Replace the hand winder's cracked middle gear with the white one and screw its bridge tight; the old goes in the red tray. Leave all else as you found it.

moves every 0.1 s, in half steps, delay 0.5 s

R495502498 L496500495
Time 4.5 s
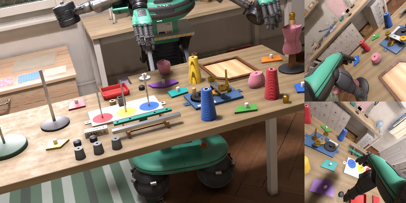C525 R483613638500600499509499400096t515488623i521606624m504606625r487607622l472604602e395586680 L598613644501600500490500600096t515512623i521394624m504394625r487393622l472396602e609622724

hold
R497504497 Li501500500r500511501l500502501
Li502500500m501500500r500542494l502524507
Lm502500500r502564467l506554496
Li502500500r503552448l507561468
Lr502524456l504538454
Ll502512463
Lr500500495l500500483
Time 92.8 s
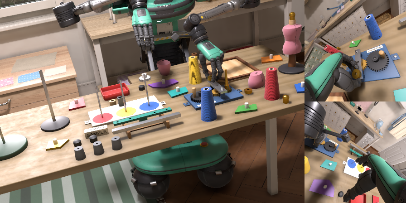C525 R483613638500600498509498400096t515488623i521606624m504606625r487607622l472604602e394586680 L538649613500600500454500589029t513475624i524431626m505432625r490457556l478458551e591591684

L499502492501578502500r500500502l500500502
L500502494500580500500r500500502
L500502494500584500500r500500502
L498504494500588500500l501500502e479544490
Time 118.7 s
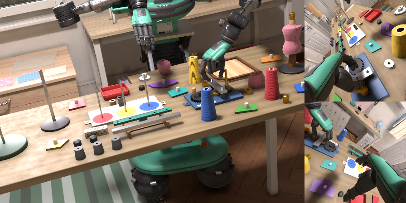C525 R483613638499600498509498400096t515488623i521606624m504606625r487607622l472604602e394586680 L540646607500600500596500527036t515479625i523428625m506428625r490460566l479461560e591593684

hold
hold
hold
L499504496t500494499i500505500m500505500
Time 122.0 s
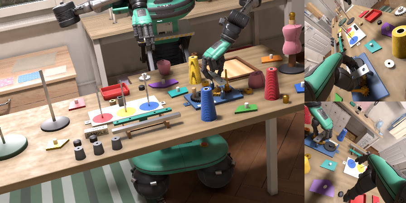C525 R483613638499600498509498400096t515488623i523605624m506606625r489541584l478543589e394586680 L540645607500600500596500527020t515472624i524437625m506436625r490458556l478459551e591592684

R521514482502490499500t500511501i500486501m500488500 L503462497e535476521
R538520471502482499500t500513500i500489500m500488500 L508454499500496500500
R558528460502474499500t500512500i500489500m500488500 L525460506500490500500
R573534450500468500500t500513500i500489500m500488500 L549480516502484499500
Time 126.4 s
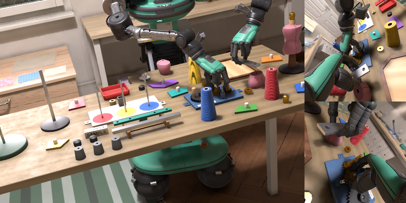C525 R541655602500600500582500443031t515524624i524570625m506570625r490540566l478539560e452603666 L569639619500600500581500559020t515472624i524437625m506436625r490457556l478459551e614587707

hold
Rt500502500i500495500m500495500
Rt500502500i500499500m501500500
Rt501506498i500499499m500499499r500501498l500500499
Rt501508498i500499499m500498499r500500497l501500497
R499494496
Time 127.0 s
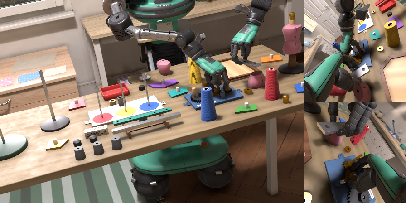C525 R541655602500600500582499443025t515526625i524567625m506567625r490540566l478539560e452603666 L569639619500600500581500559020t515472624i524437625m506436625r490457556l478459551e614587707

R499478496t500506499i500498500m500497499r500500497 Lt502474491
R499466496r500500497l501500498e510472492
R499466496i499498500l500500498e510470492
R499470496t500506498i499497499m500497499r500500497l500500498
R499476496l500500498
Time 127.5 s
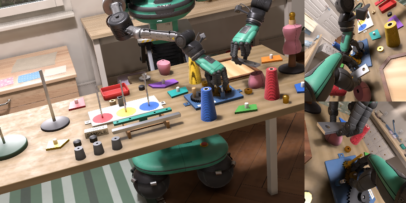C525 R541655602500600500582500443017t515531624i524564625m506564625r490540565l478539559e452603666 L569639619500600500581500559020t515472624i524437625m506436625r490457556l478459551e614587707

R499486496r500501497l500501498
Rl500501498
Rr500501498l500501498
Rr500501498l500501498
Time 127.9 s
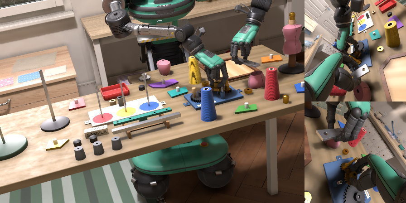C525 R541648602500600499582499443015t516532624i524563625m506563624r490540561l479539556e450600665 L569639619500600500581500559020t515472624i524437625m506436625r490457556l478459551e614587707

R499502496
R499490496
R497476499r499501499
R482478504500498500500
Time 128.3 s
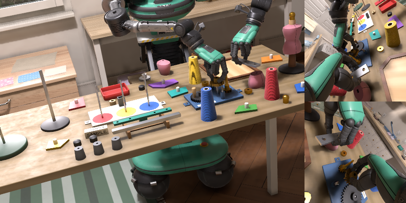C525 R541645602500600500582499443015t515533623i523562625m506563624r490541558l478540553e450598664 L569639619500600500581500559020t515472624i524437625m506436625r490457556l478459551e614587707

R466490510500496500500
R442500517502494499500
R424504526502492499500
R407508532502490499500
R399510537503488501500e410502516
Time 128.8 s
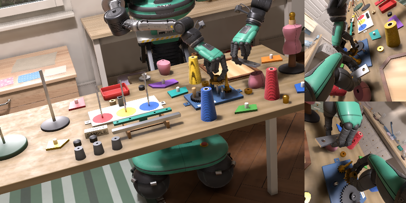C525 R541642602500600500582499443015t515533623i523562625m506563624r490542556l478541551e449597664 L569639619500600500581500559020t515472624i524437625m506436625r490457556l478459551e614587707

R397512538503488501500e411500524
R397510538503488501500e415498531
R397510538502486499500e419496536
R396510536502486499500
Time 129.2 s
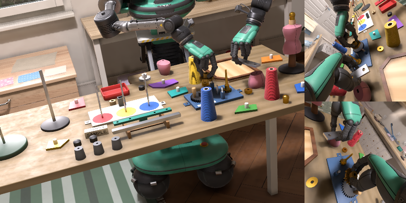C525 R530640606500600499584499446015t515533623i523562625m506563624r490542556l478541551e436599665 L569639619500600500581500559020t515472624i524437625m506436625r490457556l478459551e614587707

R394510537503488501500
R394510537503488501500
R397510538504488501500
R397512538504488501500
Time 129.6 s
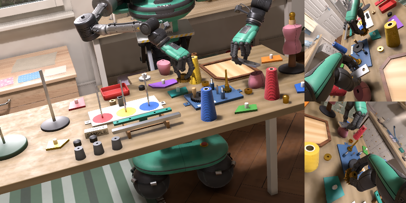C525 R508641614500600499588499453015t515533623i523562625m506563624r490542556l478541551e413600671 L569639619500600500581500559020t515472624i524437625m506436625r490457556l478459551e614587707

R396510536502488499500
R394510537502488499500
R396510536502488499500
R396510536503488501500
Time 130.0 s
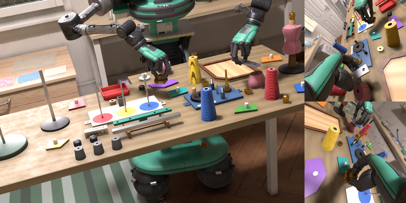C525 R486643623500600498592499461015t515533623i523562625m506563624r490542556l478541551e395600683 L569639619500600500581500558020t515472624i524437625m506436625r490457556l478459551e614587707

R405510532503488501500
R416510526502490499500
R433510520502492499500
R452512513503494501500
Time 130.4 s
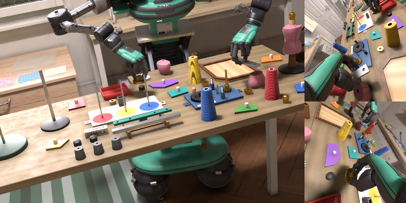C525 R464644631500600499595499469015t515533623i523562625m506563624r490542556l478541551e381596697 L569639619500600500581500559020t515472624i524437625m506436625r490457556l478459551e614587707

R472518506
R487522500
R495518498
R497510497
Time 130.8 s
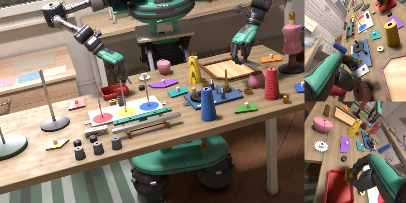C525 R444645639500600499597499477015t515533623i523562625m506563624r490542556l478541551e374589711 L569639619500600500581500559020t515472624i524437625m506436625r490457556l478459551e614587707

hold
Li497515495m500512495
R497504497
R499516496
